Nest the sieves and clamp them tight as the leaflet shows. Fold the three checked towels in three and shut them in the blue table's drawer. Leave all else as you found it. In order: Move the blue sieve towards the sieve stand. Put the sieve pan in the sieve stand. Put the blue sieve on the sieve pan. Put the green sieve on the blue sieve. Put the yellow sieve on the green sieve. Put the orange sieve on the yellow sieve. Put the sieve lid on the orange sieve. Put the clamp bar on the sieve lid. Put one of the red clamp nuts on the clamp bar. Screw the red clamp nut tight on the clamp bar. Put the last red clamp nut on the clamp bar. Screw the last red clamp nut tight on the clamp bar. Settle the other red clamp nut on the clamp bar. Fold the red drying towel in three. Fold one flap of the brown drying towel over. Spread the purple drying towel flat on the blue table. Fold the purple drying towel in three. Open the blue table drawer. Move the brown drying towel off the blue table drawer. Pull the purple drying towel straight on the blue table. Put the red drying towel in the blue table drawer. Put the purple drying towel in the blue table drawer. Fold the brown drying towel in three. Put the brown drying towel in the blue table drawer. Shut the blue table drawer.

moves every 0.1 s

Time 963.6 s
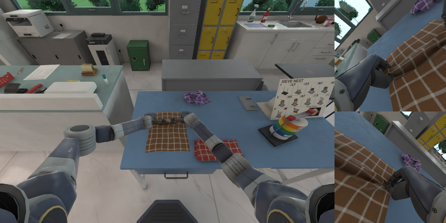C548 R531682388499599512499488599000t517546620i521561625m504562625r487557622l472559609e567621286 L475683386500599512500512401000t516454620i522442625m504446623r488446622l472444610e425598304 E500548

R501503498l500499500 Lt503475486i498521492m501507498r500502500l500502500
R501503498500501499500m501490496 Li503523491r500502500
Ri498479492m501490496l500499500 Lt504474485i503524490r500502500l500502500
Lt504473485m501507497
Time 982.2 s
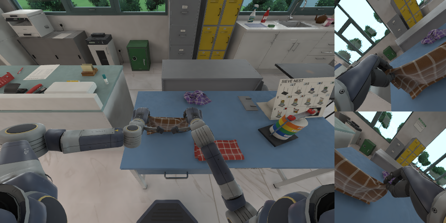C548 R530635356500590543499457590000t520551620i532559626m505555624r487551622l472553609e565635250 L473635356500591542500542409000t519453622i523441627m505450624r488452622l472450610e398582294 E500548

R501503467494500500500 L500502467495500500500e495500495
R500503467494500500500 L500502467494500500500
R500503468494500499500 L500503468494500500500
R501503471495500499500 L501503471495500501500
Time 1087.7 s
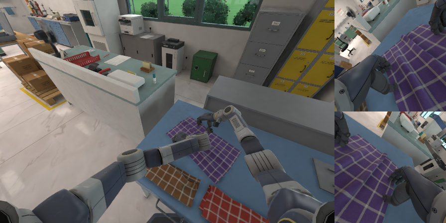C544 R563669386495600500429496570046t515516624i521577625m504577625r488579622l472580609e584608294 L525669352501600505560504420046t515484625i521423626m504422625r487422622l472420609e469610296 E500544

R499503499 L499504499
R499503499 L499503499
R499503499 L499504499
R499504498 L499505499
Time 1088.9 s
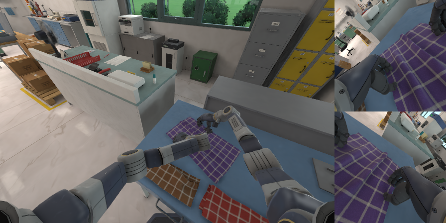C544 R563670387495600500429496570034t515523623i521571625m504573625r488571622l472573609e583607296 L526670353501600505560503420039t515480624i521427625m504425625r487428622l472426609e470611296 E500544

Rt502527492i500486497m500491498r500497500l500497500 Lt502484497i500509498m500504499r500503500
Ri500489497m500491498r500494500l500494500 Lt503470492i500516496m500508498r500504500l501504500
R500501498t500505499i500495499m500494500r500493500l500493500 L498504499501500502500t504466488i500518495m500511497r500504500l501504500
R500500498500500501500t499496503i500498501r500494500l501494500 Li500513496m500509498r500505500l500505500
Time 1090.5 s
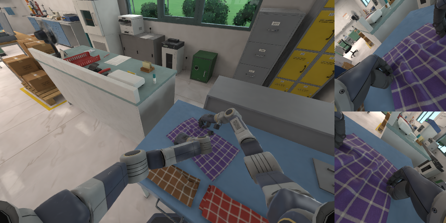C544 R563671387491599504429491570000t516544621i521558624m504559624r488557621l472558610e583609293 L525670353497599510561510421000t516454620i519441625m503443623r487445622l472443609e472610295 E500544

R500501498502500502500i499482493m501491497r500498500 L499502498502500502500m501508497
Rt503528484i498482492l500498500 Lt503475486i500522491m501508497r500502500l500502500
Ri498481492m501490497r500498500 Lt502475486i498523491m501507498r500502500l500502500
R499501499t503528484i499480492 Lt502474486i498523490r500502500
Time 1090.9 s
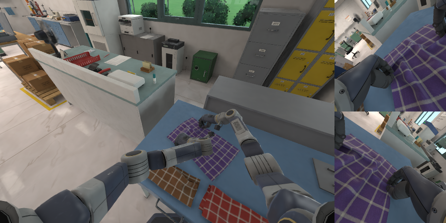C544 R563671387489599506429488570000t516545622i520559625m504558624r488554622l472556610e583610292 L526670353495599512560513421000t516454621i519441626m504447623r487448622l472446609e472610295 E500544

Lt503474485i499524490l501502500
Rt504529483m500490496l501499500 Lt504473485m501507497r500502500
Ri498480491r500499500
Li497525489l500501500
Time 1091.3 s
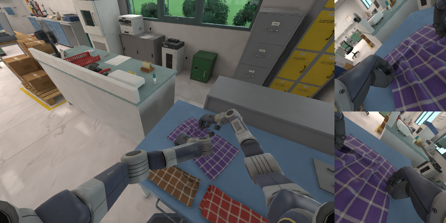C544 R563670387489599506429488570000t517544622i521558625m504557624r488553621l473555610e583610292 L526670353495599512560513421000t519454621i524441626m505449623r487450622l473447609e473610295 E500544

hold
Lt502473484
hold
Li499526489
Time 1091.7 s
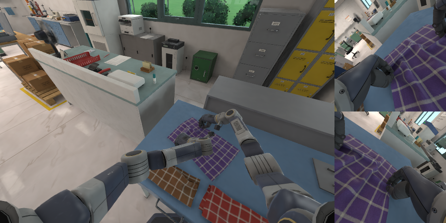C544 R563670387489599506429488570000t517544622i521558625m504556624r488553621l473555610e583610292 L526670353495599512560513421000t518453621i521441626m505449622r487450622l472448609e473610295 E500544

hold
Lm500505498
Lt502473484r500501500l500501500
hold
R499500498 L499501498t502472484
R499497498 L498499498
R500494499499501499500i499479491 L498496498499499499500m500506498
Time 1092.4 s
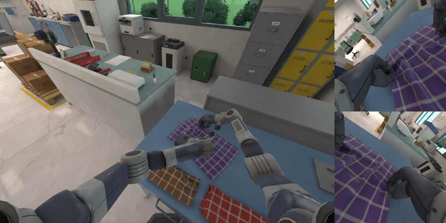C544 R563670386489599506429488570000t517545622i521558625m504556624r488553621l473555610e583610292 L525670352495599512560512421000t518453621i522441627m504449623r487451622l472449609e472610295 E500544

R500490499 L498492498499499499500i497527488r500501500
R499488498499500499500t503529483m501493497l500499500 L499489498499499499500m501506497l500501500
R499488498499500499500r500499500e506494502 L499488498499499499500t502472483i497528488e498494505
R500488498499501498500 L499488498498499499500m501505497
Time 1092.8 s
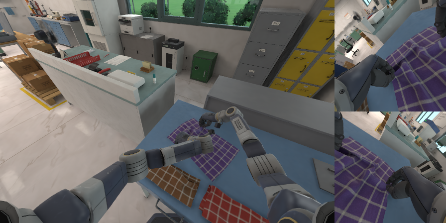C544 R564666386491599505430490571000t518546621i523559625m504553623r488552621l473554610e585610291 L525666352496599510562510422000t519453621i523441627m505451623r487452622l472450609e471610296 E500544

R500487498499501498500 L498488497498499499500t502471483
R500487498498500498500 L498487497498499499500
R500485498498500498500 L498485496498500498500r500501500
R500484497498501498500 L498485496498500498500
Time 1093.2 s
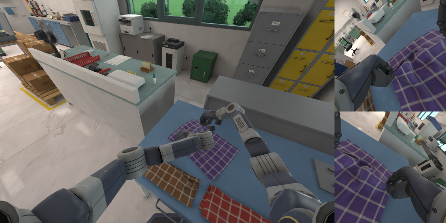C544 R564661386494600502430494571000t518546621i523559625m504554623r488552621l473554610e587608291 L525661351498600507563506422000t518453622i522441627m505451623r487452622l472450609e469609297 E500544

R501484497498501498500 L497486495497500499500
R502485497499501497500 L498485496497500499500
R501486498499501497500 L498486496498499499500
R500488498 L498488496498500499500
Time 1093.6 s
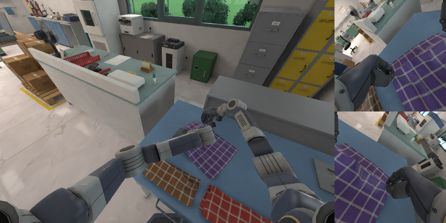C544 R565655385498600500431498573000t518546621i523559625m504553623r488552621l473554610e590607291 L524655349500600503563502423000t518453622i522441627m505450623r487453622l472450609e468608299 E500544

R500491498499500499500 L498491497498500499500
R500493498499500499500 L498494498
hold
hold
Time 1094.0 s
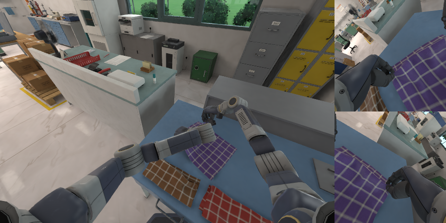C544 R565652385499600499431500573000t518546621i523559625m504553623r488552621l473554610e590605292 L524652348501600501563500423000t518453622i522441627m505450623r487453622l472450609e467608299 E500544

hold
hold
R499498499 L499498499
R499493499e500492502 L499492499e500492502
R499484499e500483502 L499484499e500483502
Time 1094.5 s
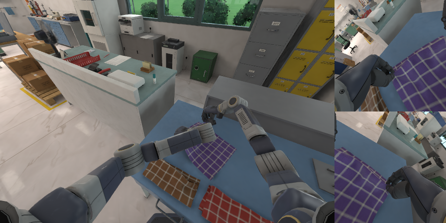C544 R566652385499600499431500573000t518546621i523559625m504553623r488552621l473554610e590606291 L524652348501600501563500423000t518453622i522441627m505450623r487453622l472450609e467608299 E500544

R499477499e500478502 L499477499e500478501
R499473498e500477502 L499474498e501478501
R499475498e499478502 L499476499e501479501
R499479499e498479502 L499479499e501479500
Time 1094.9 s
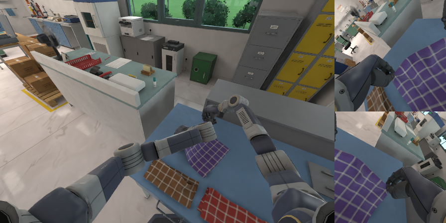C544 R566650385499600499431500573000t518546621i523559625m504553623r488552621l473554610e591605292 L524650348501600501563500423000t518453622i522441627m505450623r487453622l472450609e467607300 E500544

R499481499e498479502 L499481499e500479500
R499484499e498480501 L499485499e500480499
Re498487501 Le500488499
L499498498
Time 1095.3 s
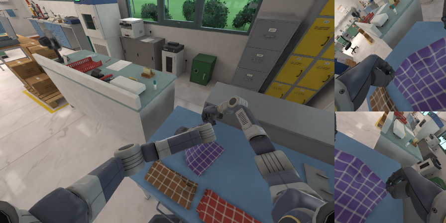C544 R566652385499600499431500573000t518546621i523559625m504553623r488552621l473554610e590605292 L524652348501600501563500423000t518453622i522441627m505450623r487453622l472450609e467607300 E500544

hold
R499498499
hold
hold
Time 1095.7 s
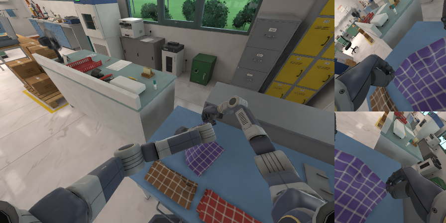C544 R566652385499600499431500573000t518546621i523559625m504553623r488552621l473554610e590605291 L524652348501600501563500423000t518453622i522441627m505450623r487453622l472450609e467607299 E500544

hold
hold
hold
hold
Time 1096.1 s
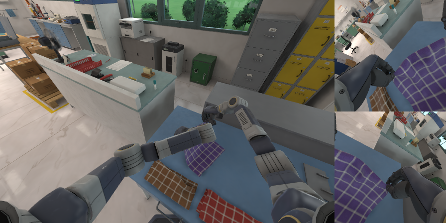C544 R566652385499600499431500573000t518546621i523559625m504553623r488552621l473554610e590605291 L524652348501600501563500423000t518453622i522441627m505450623r487453622l472450609e467607299 E500544

hold
hold
R500496498 L499497498
R501494497500501499500 L500495498
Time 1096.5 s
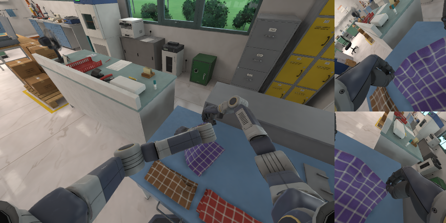C544 R566651384499600499431500573000t518546621i523559625m504553623r488552621l473554610e591605291 L524651348501600501563500423000t518453622i522441627m505450623r487453622l472450609e467607299 E500544

R503490495 L502490496
R504486492500502500500 L503486494500501500500
R506482491501502500500 L503483493
R507481490501502499500 L504482493499501500500
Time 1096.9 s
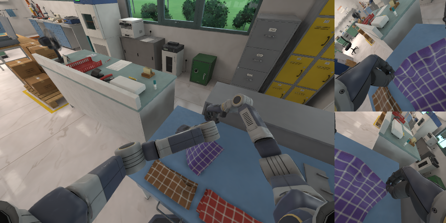C544 R568646382499600499433500574000t518546621i523559625m504553623r488552621l473554610e593606289 L526646346501600501563501422000t518453622i522441627m505450623r487453622l472450609e468606300 E500544

R507480491500502499500 L505481493499501500500
R507480491500503500500 L504480493499502500500
R508480490500504500500 L503480494500503500500
R507481489500505499500 L502481496500504500500
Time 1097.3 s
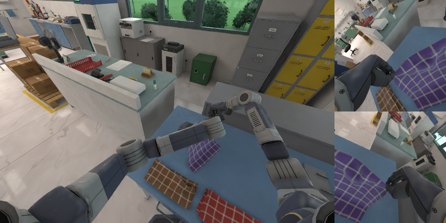C544 R572637378500600500437500578000t518546621i523559625m504553623r488552621l473554610e597606286 L528637344501600500560500420000t518453622i522441627m505450623r487453622l472450609e470603301 E500544

R508481488500508499500 L500482500500506500500
R508482487500510500500 L498483503500508500500
R509483486500512500500 L497483506500510500500
R509483486500514500500e508501488 L496483507500512500500e489491509
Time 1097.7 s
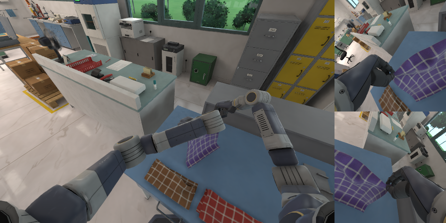C544 R576630373500600500449500586000t518546621i523559625m504553623r488552621l473554610e600607281 L528631345501600500550500414000t518453622i522441627m505450623r487453622l472450609e468601304 E500544

R508483485500514500500 L496483508500513500500
R507483485500514500500 L497483508500513500500
R507484485500513500500 L498484509500513500500
R507485484500513499500 L499485509501513499500
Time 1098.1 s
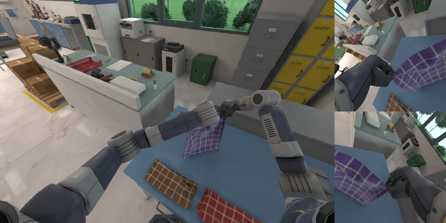C544 R580624367500600500468500595000t518546621i523559625m504554623r488552621l473554610e602608276 L527624350500600500532500405000t518453622i522441627m505450623r487453622l472450609e463598307 E500544

R506488484500513499500 L499487509501513499500
R505490484500513500500 L499490509500514500500
R504492484499513500500 L500493510500514500500
R504493484499513500500 L501494510500513500500
